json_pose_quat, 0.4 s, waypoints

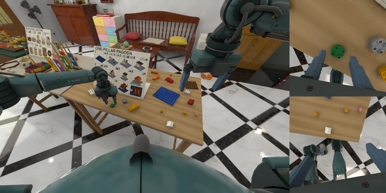R 365 -200 285, 0 0 -100, 0 -100 0, 110. L 514 202 41, 1 -1 -100, -5 -100 1, 48. Base. Head -1 46. Camera 110 -2 507, 69 -2 -72, -3 -100 0
{"right": {"position": [0.365, -0.200, 0.285], "rotation": [0.000, -1.000, 0.000, 0.000], "gripper": 0.110}, "left": {"position": [0.514, 0.202, 0.041], "rotation": [0.004, 1.000, -0.024, 0.004], "gripper": 0.048}, "base": [0.000, 0.000, 0.000], "head": [-0.026, 0.804]}

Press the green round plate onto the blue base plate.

{"left": {"position": [0.516, 0.202, 0.019], "rotation": [0.005, 0.985, -0.172, 0.006]}}
